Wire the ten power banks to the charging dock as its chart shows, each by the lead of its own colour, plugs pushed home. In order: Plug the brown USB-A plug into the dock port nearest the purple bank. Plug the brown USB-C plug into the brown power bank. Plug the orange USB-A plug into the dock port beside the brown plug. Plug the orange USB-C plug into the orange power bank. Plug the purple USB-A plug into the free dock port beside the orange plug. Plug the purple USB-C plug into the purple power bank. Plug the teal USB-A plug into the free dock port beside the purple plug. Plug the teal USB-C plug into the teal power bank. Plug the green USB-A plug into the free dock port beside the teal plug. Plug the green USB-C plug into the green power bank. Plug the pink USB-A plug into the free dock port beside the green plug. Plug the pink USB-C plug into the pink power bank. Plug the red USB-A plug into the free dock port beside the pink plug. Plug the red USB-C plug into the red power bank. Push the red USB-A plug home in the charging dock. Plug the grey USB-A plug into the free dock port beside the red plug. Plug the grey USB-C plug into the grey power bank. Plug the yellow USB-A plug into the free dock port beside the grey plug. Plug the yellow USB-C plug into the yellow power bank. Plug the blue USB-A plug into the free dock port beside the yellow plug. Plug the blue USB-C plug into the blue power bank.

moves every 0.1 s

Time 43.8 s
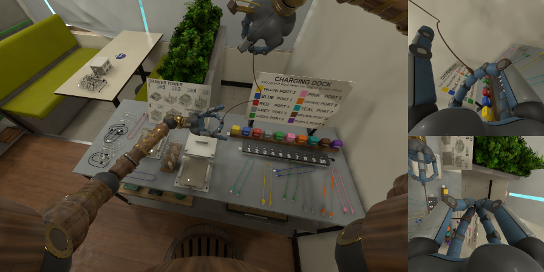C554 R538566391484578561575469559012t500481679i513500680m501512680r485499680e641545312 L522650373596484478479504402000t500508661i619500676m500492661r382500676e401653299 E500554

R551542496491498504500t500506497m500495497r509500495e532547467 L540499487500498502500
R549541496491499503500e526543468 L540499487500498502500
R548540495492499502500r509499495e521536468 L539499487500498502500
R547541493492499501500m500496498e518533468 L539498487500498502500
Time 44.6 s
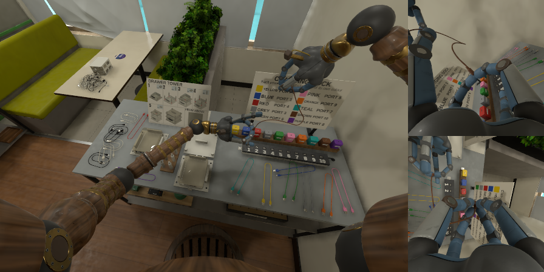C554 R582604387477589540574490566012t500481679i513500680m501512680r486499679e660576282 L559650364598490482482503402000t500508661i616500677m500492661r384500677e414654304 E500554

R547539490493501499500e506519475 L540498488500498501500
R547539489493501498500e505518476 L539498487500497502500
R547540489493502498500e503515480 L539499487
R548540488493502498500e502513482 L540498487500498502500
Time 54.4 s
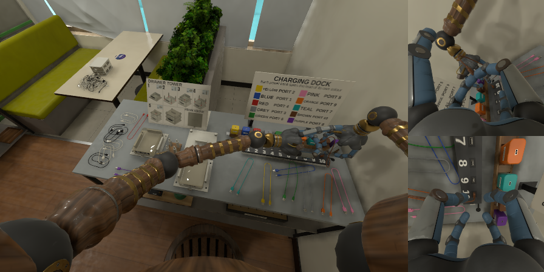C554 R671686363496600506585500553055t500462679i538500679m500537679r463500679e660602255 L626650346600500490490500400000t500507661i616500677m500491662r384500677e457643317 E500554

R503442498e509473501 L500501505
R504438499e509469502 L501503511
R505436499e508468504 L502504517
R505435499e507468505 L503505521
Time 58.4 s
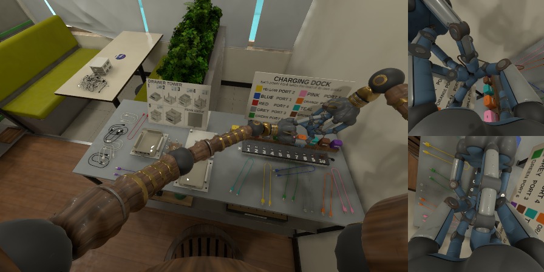C554 R629650367471596503559515579010t500485679i517500679m500515679r485500680e662592261 L630656367600500490490500400000t500507661i616500677m500492662r384500677e472637318 E500554

Rt500505500i494500500m500494500r506500500
Rt500505500i494500499m500496499r501500499
Rt500502498i495500497m500495497r506500496
Rt500504497i492500495m500491495r510500494
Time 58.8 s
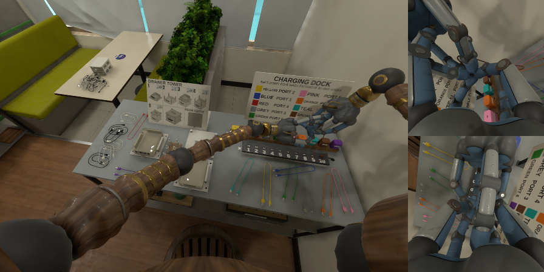C554 R629650367471596503559515579006t500487679i515500680m500513680r486500680e662592261 L630656367600500490490500400000t500507661i616500677m499492662r384500677e472637318 E500554

Rt500503497i494499496m500493496r509500496
Rt500503498i495500497m500494497r507501497
Ri494500497
Rt500504498i492500496m500492496r509500495 Lt500493494m501513490
Rt500507497i489500494m500489494r513500493 Lt500497498m500505497
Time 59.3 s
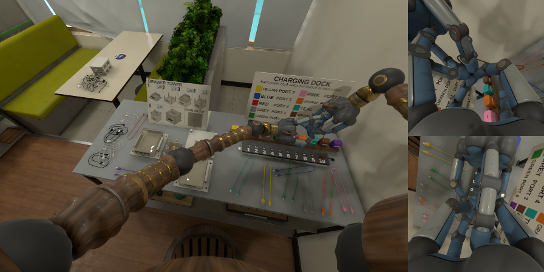C554 R629650367471596503559515579006t500487679i515500679m500512679r487500680e662592261 L629656367600500490490500400000t500507661i616500677m499492662r384500677e472637318 E500554

Rt500507496i488500493m500488493 Lt500501500m500499500
Rt500508496i487500493m500488493r514501492 Lt500501500
Rt500508495i486499492m500486492r516501491 Lt500502500m500499499
Rt500507496i488499493m501488493r514501492 Lt500503500m500498499
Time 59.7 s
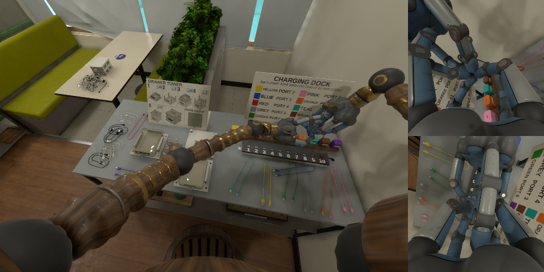C554 R629650367472596503559515579003t500489678i514501679m499511679r487499680e662592261 L629656367600500490490500400000t500509661i616500677m499489663r384500677e472637318 E500554

Rt500506497i489499494m501489494r513501493 Lt500507500i506500498m500495499r495500497
Lt500514502i515500492m500488500r484500491
Lt500518502i517500490m501482501r480500488
Lt500520502i516500490r480500488
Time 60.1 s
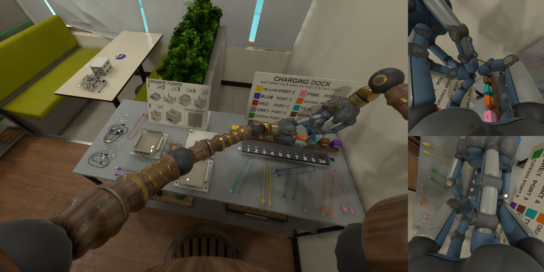C554 R629650367471596503559515579002t500489678i514502678m498510678r487498680e662592261 L630656367600500490490500400024t500522662i627500671m499479662r371500670e472637318 E500554

R499499499 Lt500509501i512500492r485500489
Lt500502500i513500491r490500493
Rt500507496i487498493m502487493r515502492 L498498499t500497500i515500488m500499500r496500496
Rt500508495i486498492m502486492r517502491 L495501499i517500487r495500496
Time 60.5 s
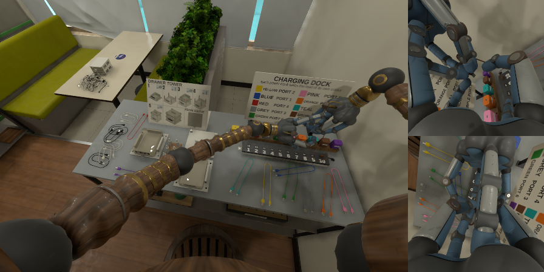C554 R629649367472596503559515579002t500489678i514502678m498510679r487498680e662592261 L630657367600501490490500400042t500531663i632500668m500470663r357500660e472637318 E500554

Rt500509495i485498492m502485491r517502490 L491505499i515500489
Rr517502490 L486509500i516500487
L481510500i515500485e491504500
R502499499 L472509500i509500490
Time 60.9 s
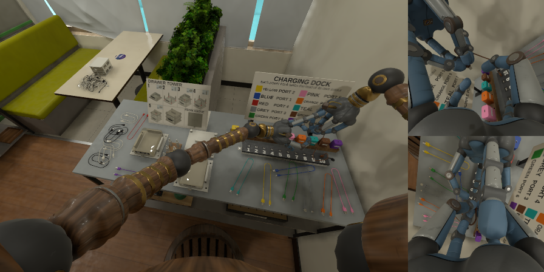C554 R629650367472596503559515579001t500489678i513502678m498510678r488497680e662592261 L625661367600500491491500400040t500530663i649500655m500470663r354500657e468639317 E500554

R507498498 L466506502i499500500
R517495497500502498500 L475505500i496500504
R528491498499505495500 L492505497
R540489500497507492500e504479505 L519508492
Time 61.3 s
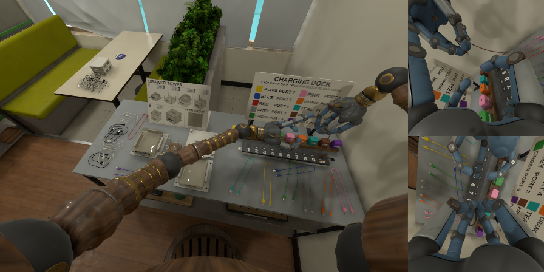C554 R637648367475597503562514577001t500489678i513502678m498510678r488497680e663590260 L616663368600500491491500400040t500530663i645500659m500470663r354500657e461643316 E500554

R547489502496507490500 L541510489
R551498508497502489500 L544508489
R552510515498495489500e497486526 L534506491
R547522521499488490500 L518503495
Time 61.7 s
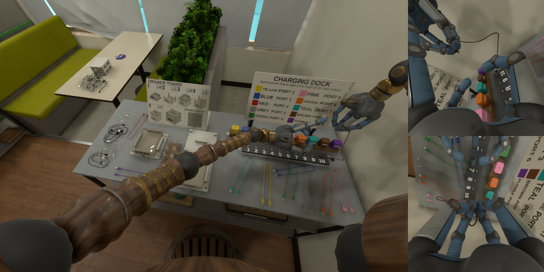C554 R659648370489599499566509575001t500489678i513502678m498510678r488497680e663582267 L632668364599500490490500401040t500530663i644500659m500470663r354500657e479637314 E500554

R540531525500482492500
R534540525502477494500 L498498499
R530544525503476495500e486513533 L498498498
R523544519503480495500
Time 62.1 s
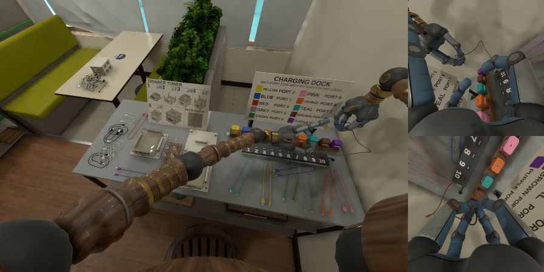C554 R677665381496600497540504592001t500489678i513502678m498510678r488497680e659585280 L634668364600500490490500400040t500530663i644500659m500470663r354500657e481637312 E500554

R514541513503486496500
R506537505
R500532501502498499500
R497524499
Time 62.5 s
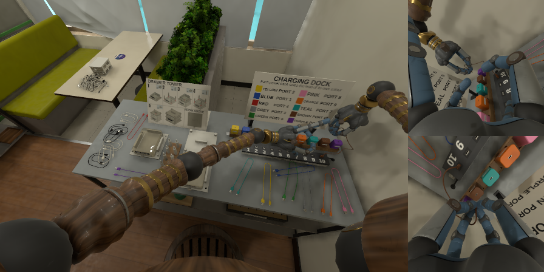C554 R681681385499600499528501596001t500489678i513502678m498510678r488497680e654593285 L634668363600500490490500400040t500530663i644500659m500470663r354500657e481637312 E500554

R497516499
R498507499e496502507
R498502499500500499500
R499499498
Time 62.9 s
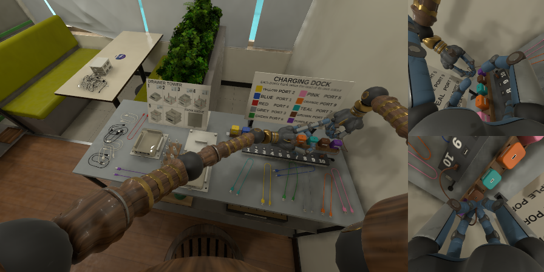C554 R681687385500600500528500596001t500489678i513502678m498510678r488497680e653595286 L634668364600500490490500400040t500530663i644500659m500470663r354500657e481637312 E500554

hold
hold
hold
hold
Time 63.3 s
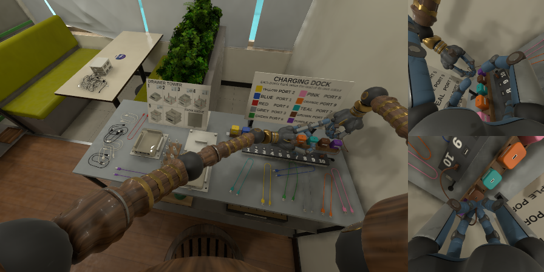C554 R681687385500600500528500596001t500489678i513502678m498510678r488497680e653595285 L634668364600500490490500400040t500530663i644500659m500470663r354500657e481637312 E500554

hold
R499504498504494502500
R500511497508490505500
R501514495511493507500
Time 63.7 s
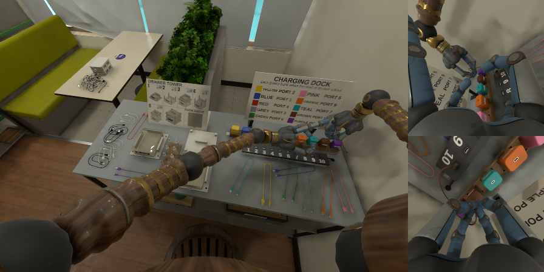C554 R681689385496600505521496598001t500489678i513502678m498510678r488497680e654598282 L634668364600500490490500400040t500530663i644500659m500470663r354500657e481637312 E500554

R501512495512498507500
R500509496508500504500
R498505498
R498501499
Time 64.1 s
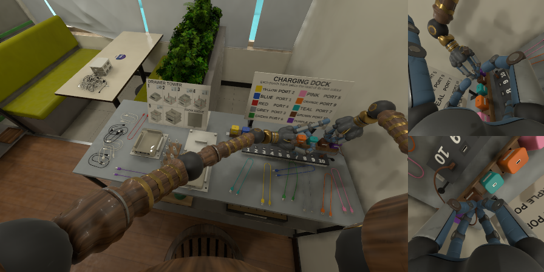C554 R681694385489598516519486597001t500489678i513502678m498510678r488497680e654604276 L634668364600500490490500400040t500530663i644500659m500470663r354500657e481637313 E500554

R500500498
R501500497499500499500
R500500497498500498500
R499500500495500497500
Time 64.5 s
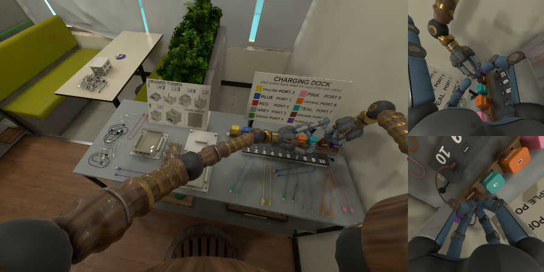C554 R682694384491598515519487597001t500489678i513502678m498510678r488497680e654603276 L634668364600500490490500400040t500530663i644500659m500470663r354500657e481637313 E500554

R498500502491500495500
R496501503490499494500
R496502503491499494500
R497503502494500495500
